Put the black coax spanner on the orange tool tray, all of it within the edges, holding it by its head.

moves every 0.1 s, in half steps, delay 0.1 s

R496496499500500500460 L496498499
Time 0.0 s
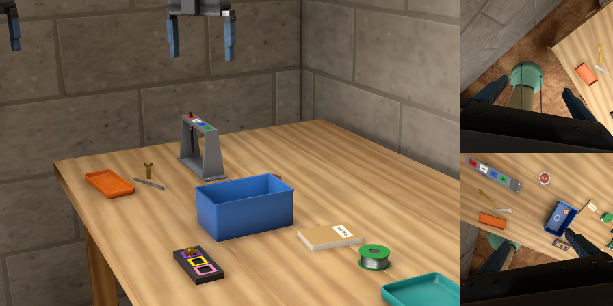C518 R483559586500600500589500455110e464404509 L361562655500600500589500455110e320390680

R498500502502502498460
R500506512505504495460
R503514526510508490460
R504524542515510485460
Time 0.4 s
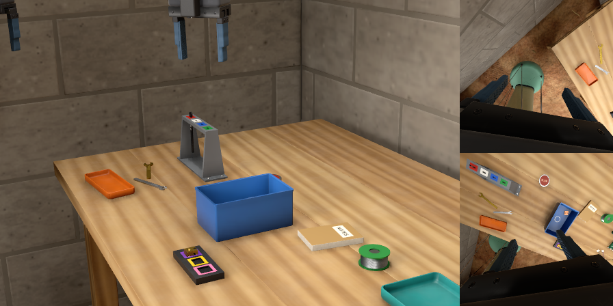C518 R484561588503600504588499452060e465405511 L361562655500600500589500455110e320390680

R504532552519514480500
R502536561522516477500
R500536563524518477500
R496538566526518477500
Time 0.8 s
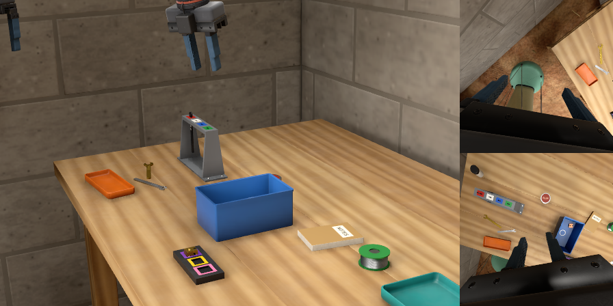C518 R485568600519597516582494442038e473417510 L361562656500600499589500455110e320390680

R494536566526518475500 L497498494
R490534567526518475500
R487532568524518475500e545686469
R485530562520516478500e533682481
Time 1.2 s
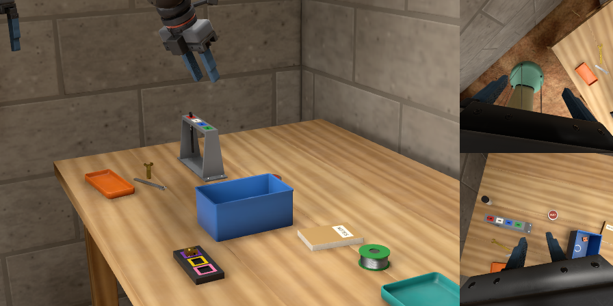C518 R484575613535589528573493433038e481442501 L361562655499600500589500455110e320390680

R485526558519516480500e520684478
R484524554517516481500
R483522550517514481500
R481524548517514481500e485696497
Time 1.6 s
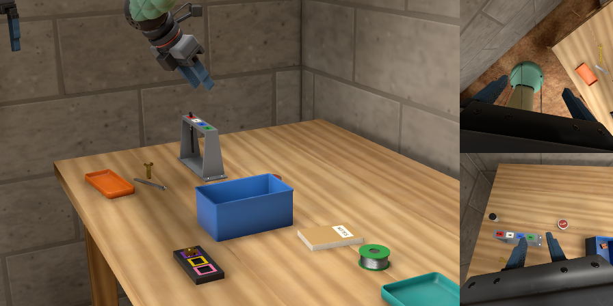C518 R481582625550580534564492424038e486478497 L361562655500600499589500455110e320390680

R476526556518516478500e481688520
R470528567520516478500e473692540
R467528570520516478500e462688548
R464530568520518478500e452680556
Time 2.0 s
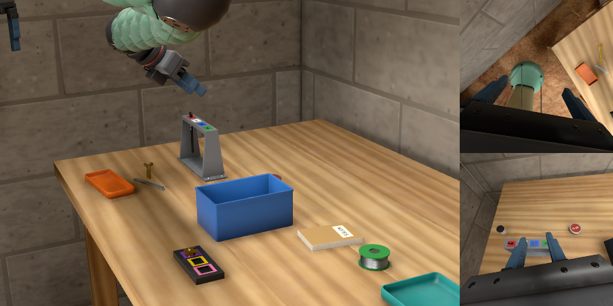C518 R476589639566565537553495415038e480527503 L361562655499600500589500455110e320390680

R464528566520518478500e447660563
R461526564518516478500e446642567
R467520549515512481500e456604555
R478510533510508488500
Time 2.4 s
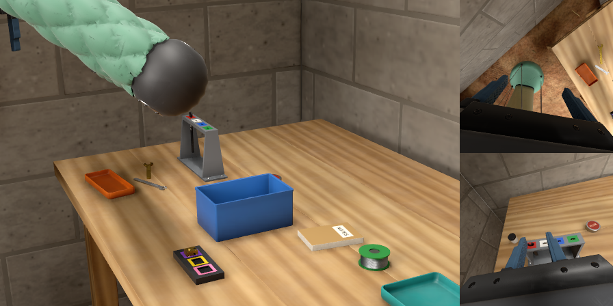C518 R469595652579550536542499409038e469556515 L361562655500600500589500455110e320390680

R487502515505504493500 L498498498
hold
hold
hold
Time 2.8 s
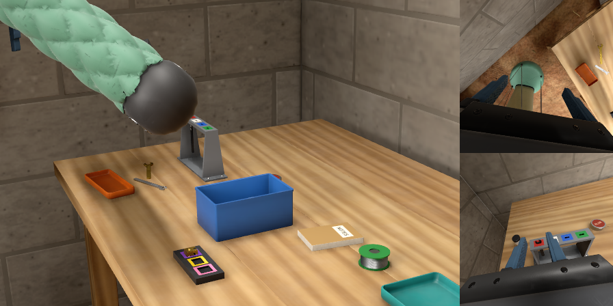C518 R468595654581547536540500409038e467560517 L361562655499600500589500455110e320390680

R498498500
hold
R498498500502500500500
R498498500503500495500
R502502500504500489500
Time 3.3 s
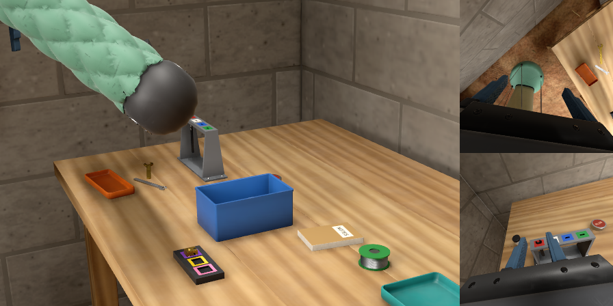C518 R468596654581547536540500409038e467560517 L361562655499600500589500455110e320390680

R504510501508500480500
R507514503511500473500
R507518503513500471500
R507516503514500469500
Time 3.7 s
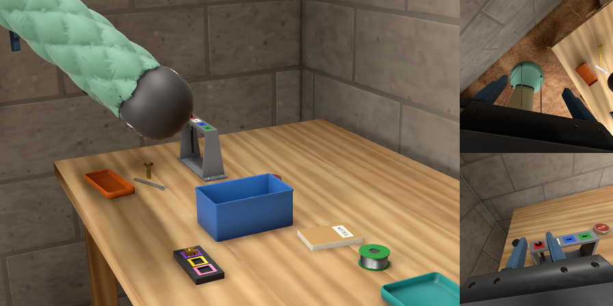C518 R469598655586534538540500409038e465562517 L361562655499600500589500455110e320390680

R507516505513500471500
R507516505510500478500
R509516504506500487500e494510513
R509512502
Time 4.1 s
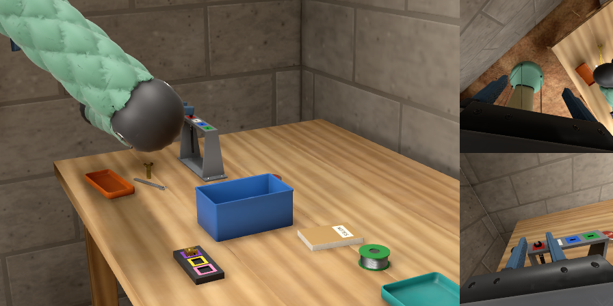C518 R472603656591512540540500408038e461567518 L361562655500600500589500455110e320390680

R504504501502500498500
hold
hold
R498494500500500500461
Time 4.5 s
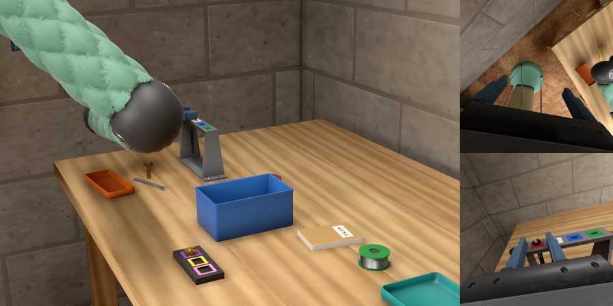C518 R473604656591510540540500408038e461567519 L361562655499600500589500455110e320390680

R498496500
hold
hold
hold
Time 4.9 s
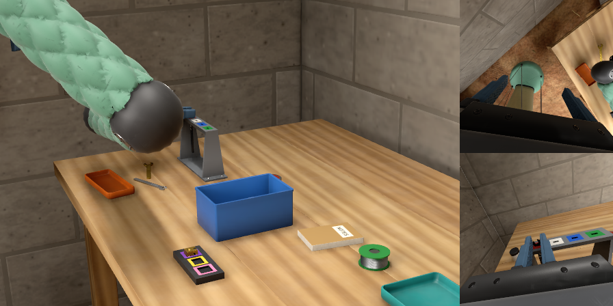C518 R473604657591510540540500408015e461567519 L361562655500600500589500455110e320390680

hold
R498480498
R498458498
R498424498e521476502
R496402499e527468503
R496390499e529464503
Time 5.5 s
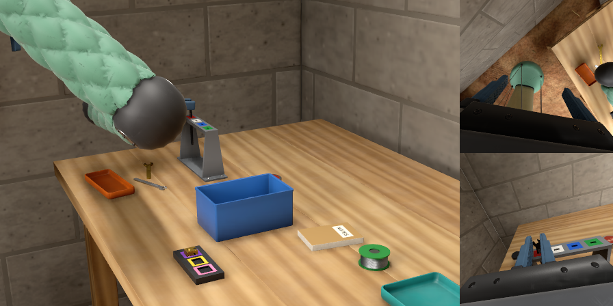C518 R473594656591510540540500408015e465563518 L361562655499600500589500455110e320390680

R496396499e527466503
R493414497496496501500
R489440494490492502500
R478476490485486505500
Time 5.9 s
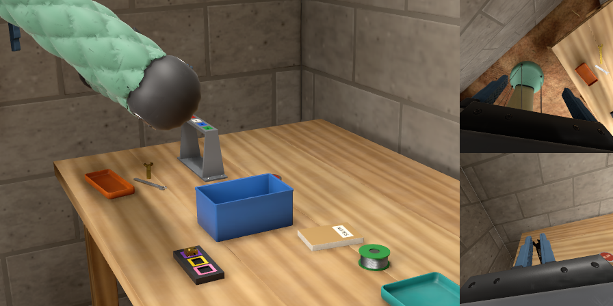C518 R472575656590512542542499409015e470555517 L361562655499600500589500455110e320390680

R468506484477480506500
R464526481473476507500
R464530481471474510500
R464532481469474510500
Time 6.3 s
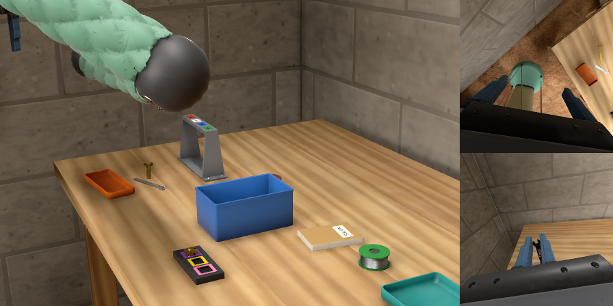C518 R467576653584522550553488416015e473548513 L361562655499600500589500455110e320390680

R462534481469474510500
R462534483471474510500
R464532481471474510500
R464532481471474510500e521450492
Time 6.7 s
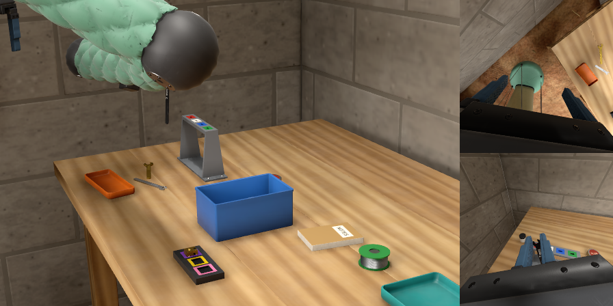C518 R460584650571539558569476432015e477539508 L361562655499600500589500455110e320390680

R464532481471474510500
R464534481469474510500
R464532481469474510500
R461532479469474510500
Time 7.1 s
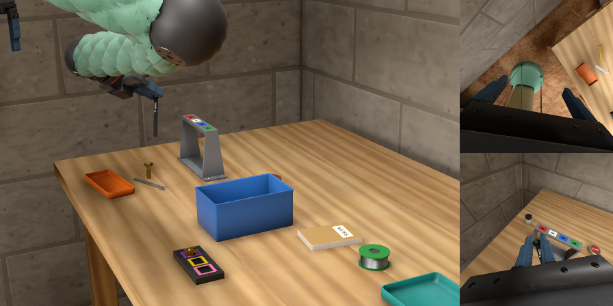C518 R453591646557556560582468452015e480530506 L361562655499600500589500455110e320390680

R462532481471474510500
R464532481471474510500
R463534479469474510500
R464532481471474510500
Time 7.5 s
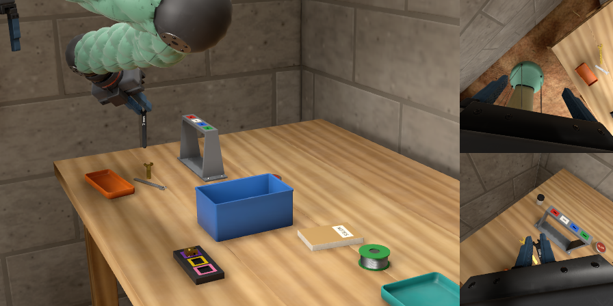C518 R445600641540574555592466479015e482524506 L361562655499600500589500455110e320390680

R462532481471474510500
R461534479469474510500
R461534479469474508500
R464532481471474508500
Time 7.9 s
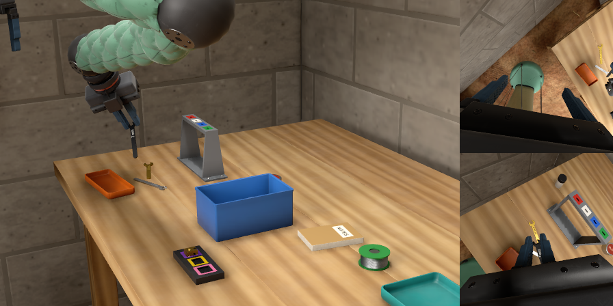C518 R437607637525587543596471503015e483525509 L361562655499600500589500455110e320390680

R464532481471474510500
R463532479469474510500
R464532481469474510500
R464532481469476510500
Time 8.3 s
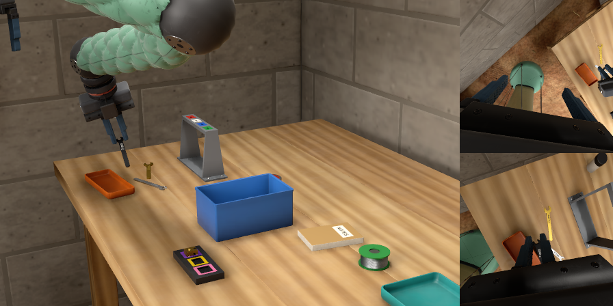C518 R431614633514594530595479524015e483528512 L361562655499600500589500455110e320390680

R463532479471476508500
R464532481471476508500
R466528482473476507500
R475518486481482506500
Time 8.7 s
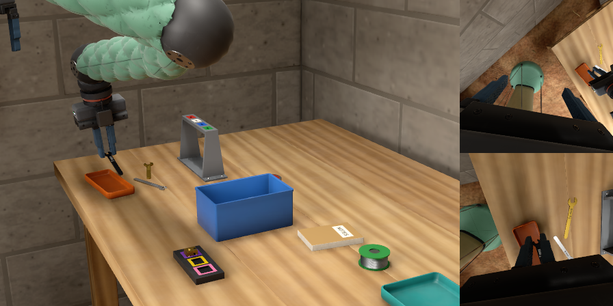C518 R424622629504599510589492544015e482534518 L361562655499600500589500455110e320390680

R484512489489490504500
R491504496494496503500
hold
hold
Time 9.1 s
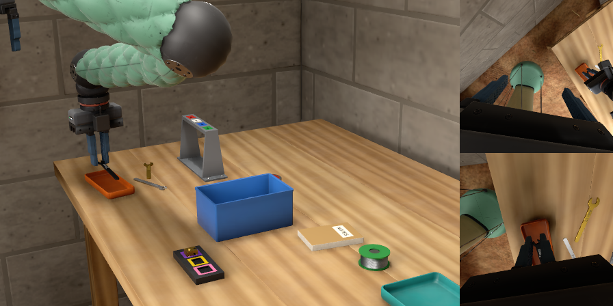C518 R420625627500600500585500553015e481538522 L361562655499600500589500455110e320390680

hold
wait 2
R495496497
hold
R496496499
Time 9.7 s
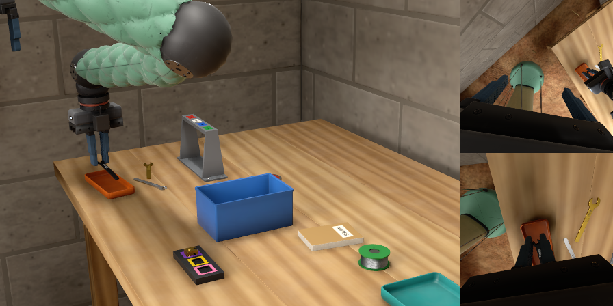C518 R420625627500600500585500553015e481538522 L361562655499600500589500455110e320390680

hold
hold
R498506498
R498518498500498498500
R498532498
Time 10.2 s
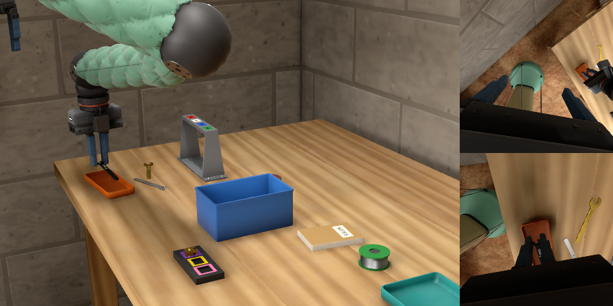C518 R420627627500600500585500553015e481539522 L361562655499600500589500455110e320390680

R498536498
R496530499
R496520499
hold
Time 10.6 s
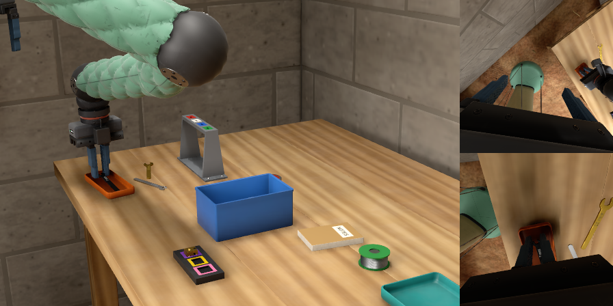C518 R420633627500600500585500553015e480542523 L361562655499600500589500455110e320390680

R498500498
hold
hold
R498498498500500500510
R498498498500500500509
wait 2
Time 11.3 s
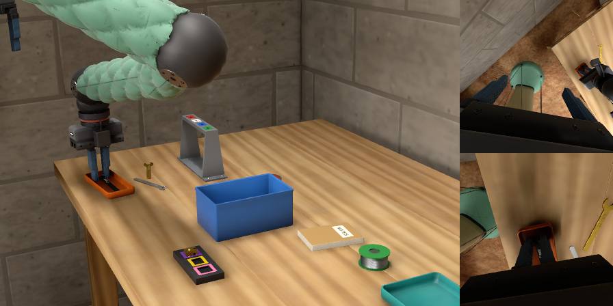C518 R420634627500600500585500553024e479542523 L361562655499600500589500455110e320390680

R498488500
R498476500e507488507
R498454498
R498432498
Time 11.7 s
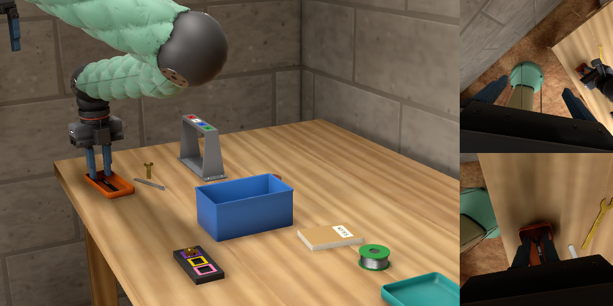C518 R420631627500600500585500553024e481540523 L361562655499600500589500455110e320390680

R496416501
R498412500
R498424498498500500535
R498444498
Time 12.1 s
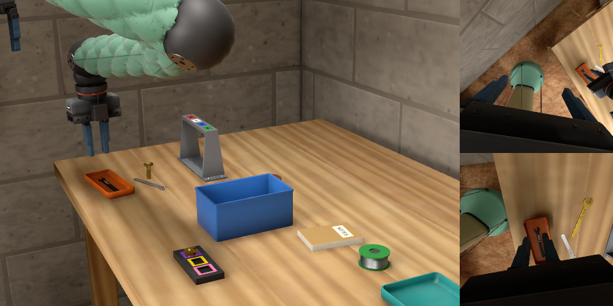C518 R420614627500600500585500553024e484533522 L361562655499600500589500455110e320390680

R496468499
R498484500
R498494500
hold
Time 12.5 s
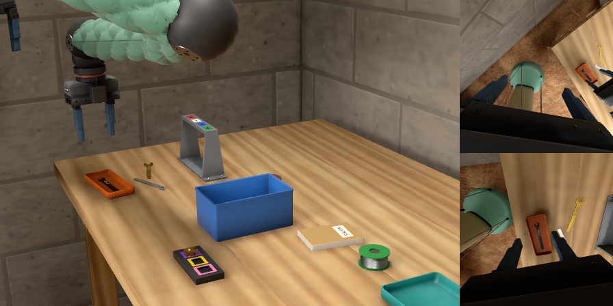C518 R420609627500600499585500553059e484531522 L361562655499600500589500455110e320390680

hold
hold
hold
hold
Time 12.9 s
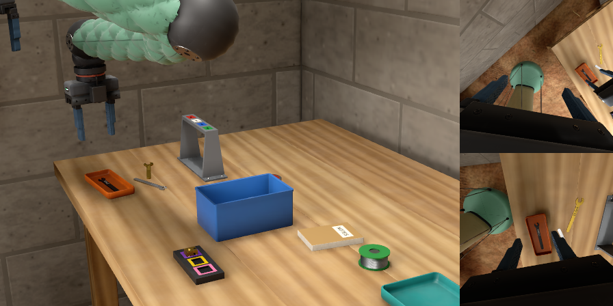C518 R420609627500600499585500553059e484532522 L361562655499600500589500455110e320390680

hold
hold
hold
hold
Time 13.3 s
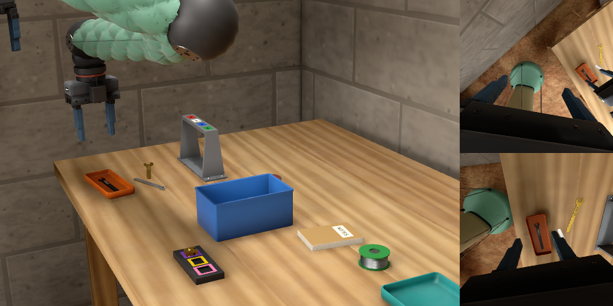C518 R420609627500600499585500553059e484532522 L361562655499600500589500455110e320390680

done
